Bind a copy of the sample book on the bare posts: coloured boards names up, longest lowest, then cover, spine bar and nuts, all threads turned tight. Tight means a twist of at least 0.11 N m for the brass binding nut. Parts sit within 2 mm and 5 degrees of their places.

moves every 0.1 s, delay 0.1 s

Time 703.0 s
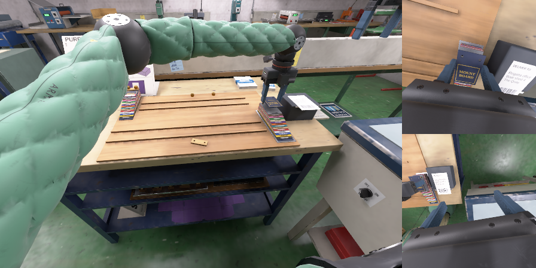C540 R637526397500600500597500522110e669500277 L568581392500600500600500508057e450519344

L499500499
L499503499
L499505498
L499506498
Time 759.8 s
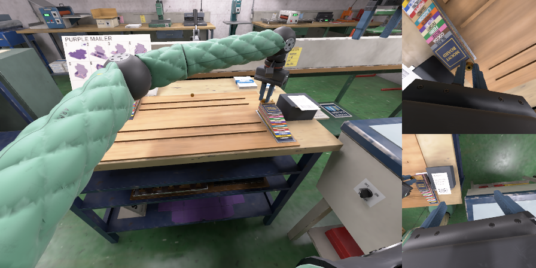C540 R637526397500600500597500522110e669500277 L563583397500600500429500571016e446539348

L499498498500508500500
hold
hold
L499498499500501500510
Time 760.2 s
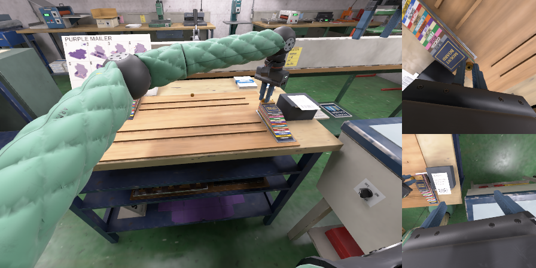C540 R637526397500600500597500522110e669500277 L563583397500600500439500579016e446538348

L499498498500501500508
hold
hold
L499497499
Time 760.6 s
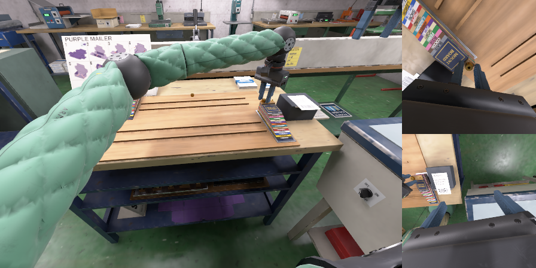C540 R637526397500600500597500522110e669500277 L563583397500600500439500579024e445538348

L498492500500499500500
L496488501500496500500
L488490505500486500500
L478495509500476500505
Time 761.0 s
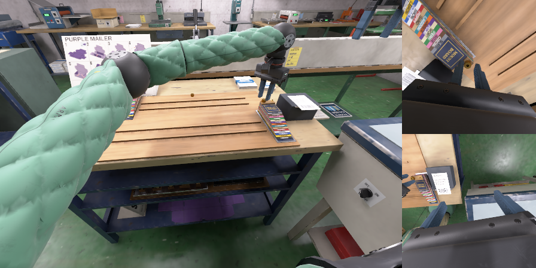C540 R637526397500600500597500522110e669500277 L561580397500600500435500576024e445537348

L470498513500469500500e486500501
L466498516500464500500e482499500
L465497516500461500500e482502500
L465498516500461500500e483503500
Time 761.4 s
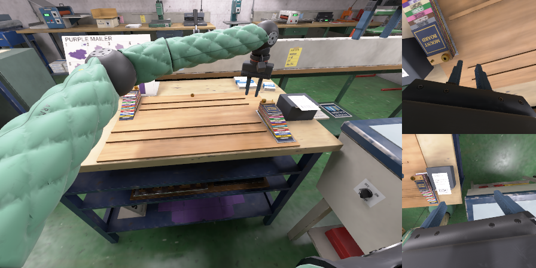C540 R637526397500600500597500522110e669500277 L549580404500600500407500536029e436536348

L465498517500461500500e485501500
L465497516500461500500e486501500
L464497517500460500500e485500499
L464498516500461500500
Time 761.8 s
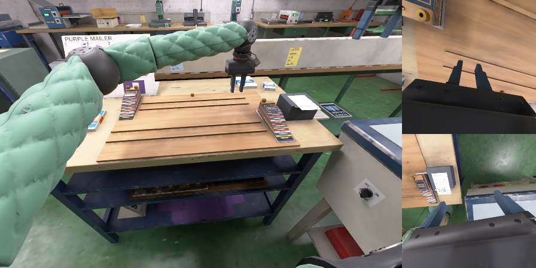C540 R637526397500600500597500522110e669500277 L534579412500600500403500478029e426535348

L464498516500461500500
L464498517500461500500
L465498517500461500500e490500499
L464498516500461501500e490498498
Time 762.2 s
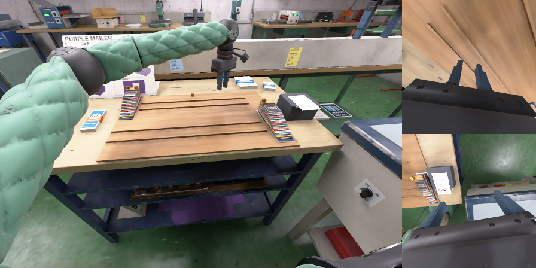C540 R637526397500600500597500522110e669500277 L521579419501600500426500432029e416535347

L466497515500462501500e491501498
L464498517500461500500e490502498
L464498517500461500500e493501499
L464498517500460500500e494501499
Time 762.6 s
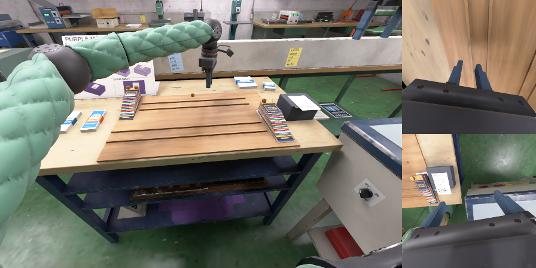C540 R637526397500600500597500522110e669500277 L504579428500600500483500401029e408533346

L465500516501461500500
L465503516501462500500
L472514513500469500500
L480524509500478500500
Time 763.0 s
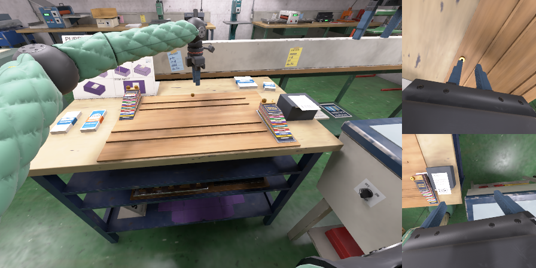C540 R637526397500600500597500522110e670500277 L491580435500600500534500406029e401533344

L489524504500488500500e504513503
L496517500e506510503
L499509498500499500500
L499504498
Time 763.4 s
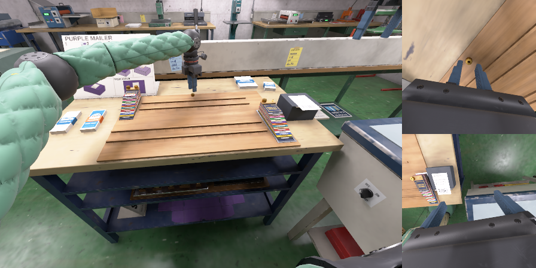C540 R637526397500600500597500522110e670500277 L486590438500600500553500415029e399537344

hold
hold
hold
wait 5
L500504499
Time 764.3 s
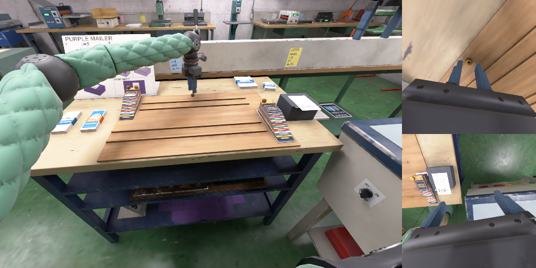C540 R637526397500600500597500522110e670500277 L486591438500600500553500415029e399538344

L500510499
L500512499501500501500
L499510499
L500505499
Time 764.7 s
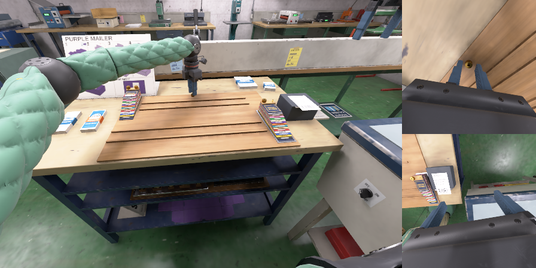C540 R637526397500600500597500522110e670500277 L486594438500600500553500415029e399540344

hold
hold
L499499499500500500484
hold
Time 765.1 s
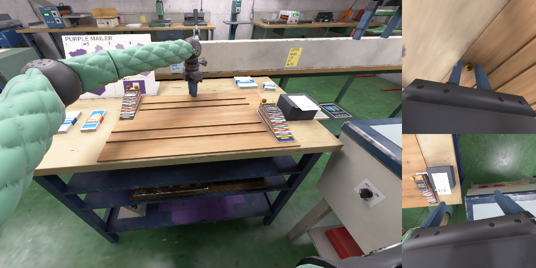C540 R637526397500600500597500522110e670500277 L486597438499600501553501415029e399541344

hold
hold
hold
L499498498
hold
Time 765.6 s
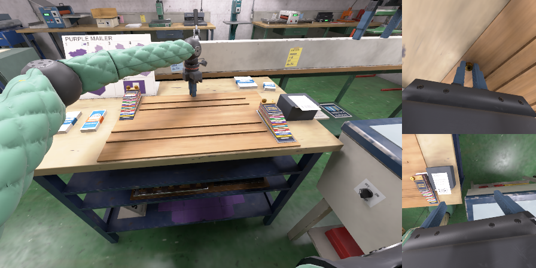C540 R637526397500600500597500522110e670500277 L486597438499600500553501415017e399541344

hold
hold
L500490499
L500481499
L500468499e511488501
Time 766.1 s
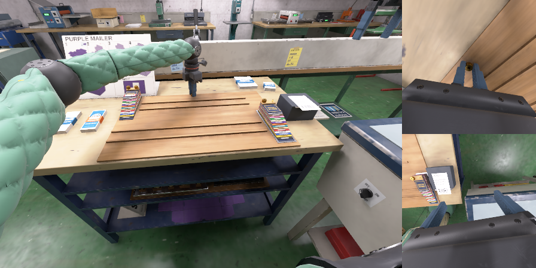C540 R637526397500600500597500522110e670500277 L486596438499600500553501415017e399541344

L501459498500498500500e514481501
L508462494500492500500
L518475490500484500500
L530487485500474500500
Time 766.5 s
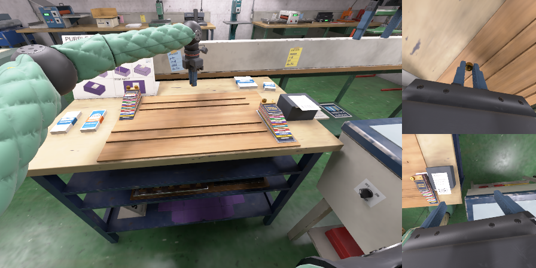C540 R637526397500600500597500522110e670500277 L488581437500600500558501418017e401532344

L540495481500466500500e529497506
L546498478500463500500e532497506
L547497477500461499500e533497506
L546498477500461499500e533499505
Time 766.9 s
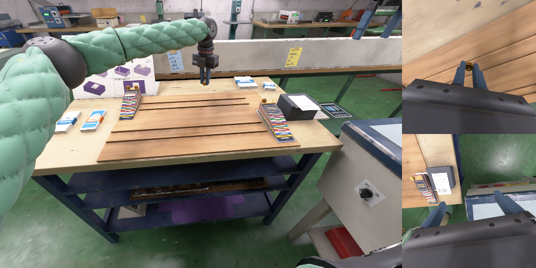C540 R637526397500600500597500522110e670500277 L501578431499600500585501447017e409529345

L545499478500460500500e536498504
L546499478500460500500
L547498478500461500500
L546498478500461500500e540499502
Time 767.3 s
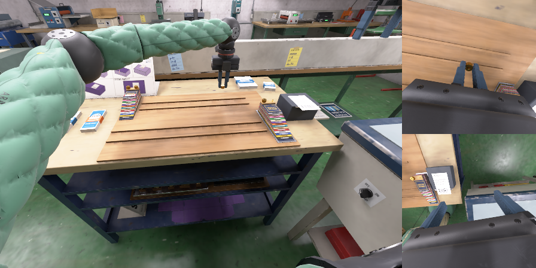C540 R637526397500600500597500522110e669500277 L521578421499600500600501504017e421526346

L545498478501461500500e541497501
L546498478501461499500e541497500
R499498498 L546498478500461499500e544498499
L546498478500460500500e545499497
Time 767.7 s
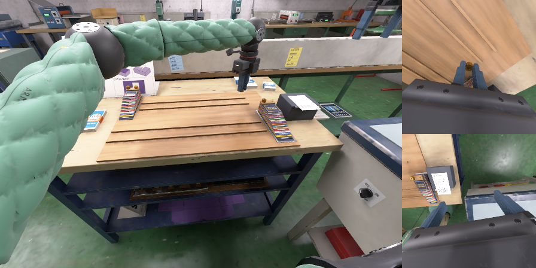C540 R637526397500600500597500522110e669500277 L544579411499600500576501565017e435522346

L545499478500461500500e545500496
L542498480501464500500
L537498482501468499500
L526500486500477499500
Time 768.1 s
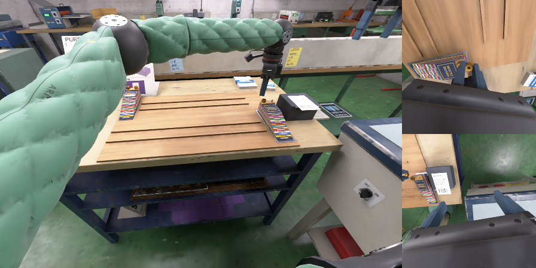C540 R637526397500600500597500522110e669500277 L564579402499600499528501596017e451519344

L514501491500486500500
L507502495500493500500
hold
L500500498
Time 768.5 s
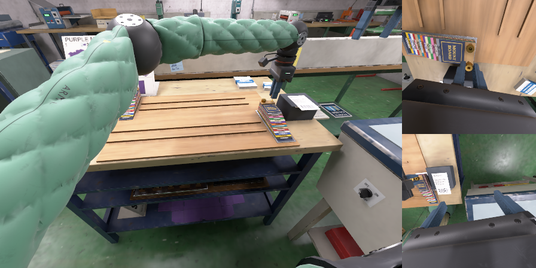C540 R636526397500600500597500522110e669500277 L572580398500600499504501600017e457519343

hold
hold
L499499499500499500500
hold
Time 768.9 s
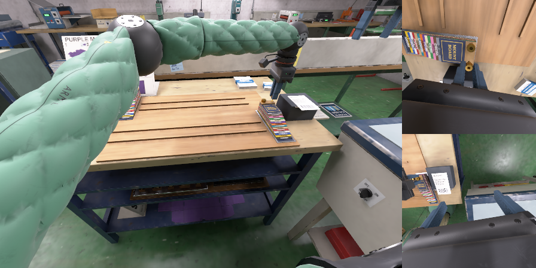C540 R637526397500600500597500522110e669500277 L572580398500600499504501600017e457520343

L499498499
hold
L499500498
L498502498501500500500
L498503499
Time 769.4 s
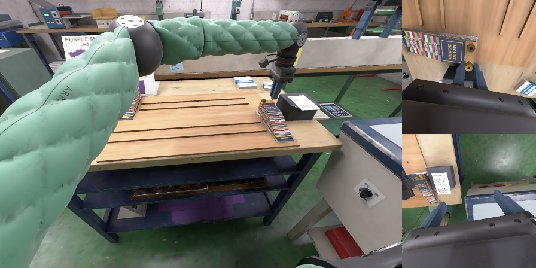C540 R637526397500600500597500522110e669500277 L572580398500600499503501600017e457520343

L499503499
L499504499
L499503499e508506499
hold
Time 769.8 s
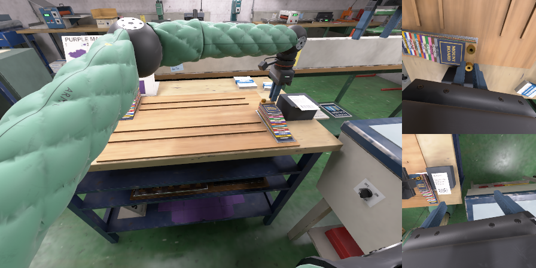C540 R637526397500600500597500522110e669500277 L572583398500600500503500600017e457521343

L499498498
hold
L499498499
hold
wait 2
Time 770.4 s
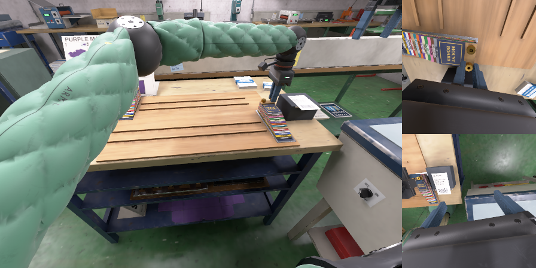C540 R637526397500600500597500522110e669500277 L572583398500600500503500600017e457520343

L499498499500523500500
L499498499500547500500
L499498499500555500500
L499498498500555500500e508515502
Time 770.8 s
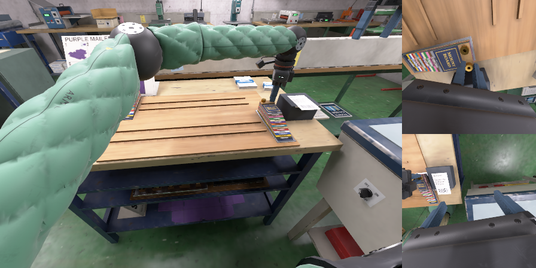C540 R637526397500600500597500522110e669500277 L572583398500600500536500593017e457523344

L499498498500555500500
L499498498500556500500e510514502
L499498498499555500500
L499498498499556500500e510514501
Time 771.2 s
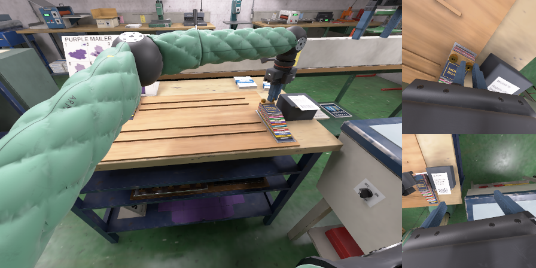C540 R637526397500600500597500522110e669500277 L572583398500600500596500526017e456527345

L499498499500555500500
L499498499500555500500e509511500
L499498499500554500500
L499499499500554500500e510510500
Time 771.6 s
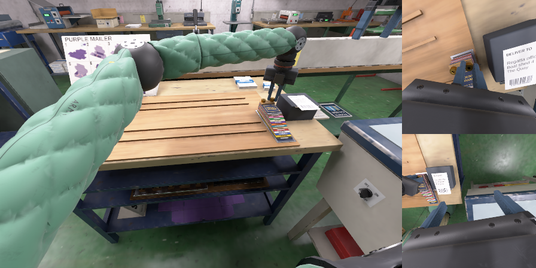C540 R637526397500600500597500522110e669500277 L572583398500600500584500446017e456531345

L499499499500555500500
L499498499500555500500e510511500
L499498499500555500500
L499499499500555500500e509507499
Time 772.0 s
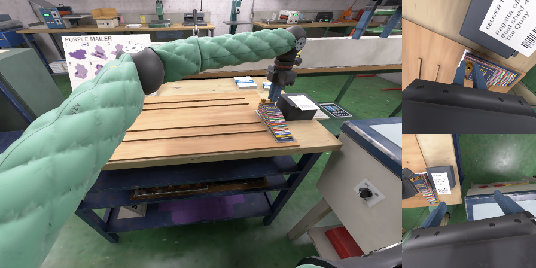C540 R636526397500600500597500522110e669500277 L572583398500600500527500404017e456533346

L499499498500555500500
L498498499500554500500
L498498499500555500500e510508500
L499499499500555500500
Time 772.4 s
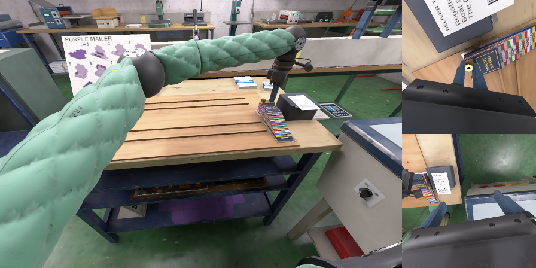C540 R636526397500600500597500522110e669500277 L572583398500600500439500421017e456536346

L499499499500555500500e510507499
L499498499500554500500
L499498499501555500500e508506499
L499498499500554500500
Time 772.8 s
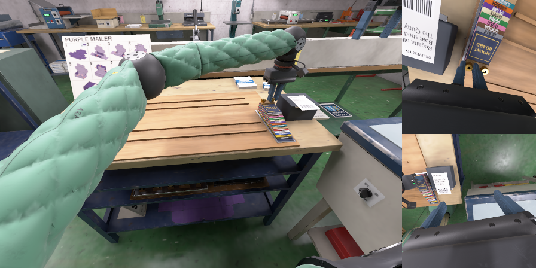C540 R637526397500600500597500522110e669500277 L572583398500600499400500491017e456537346

L499499499500556500500e509507499
L499499499500551499500
L499498499500532499500
L499498499500512500500
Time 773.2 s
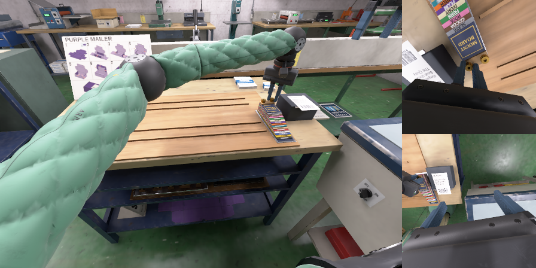C540 R637526397500600500597500522110e669500277 L572583398500600500422500562017e456539347

hold
hold
L500499499501500500510
L500499499501500500508
hold
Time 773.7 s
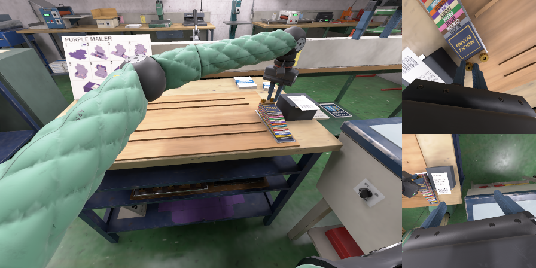C540 R637526397500600500597500522110e669500277 L572583398500600500425500566017e456539347

hold
L499498498500496500500
L499497498500477499500e508501499
L499497499500456499500
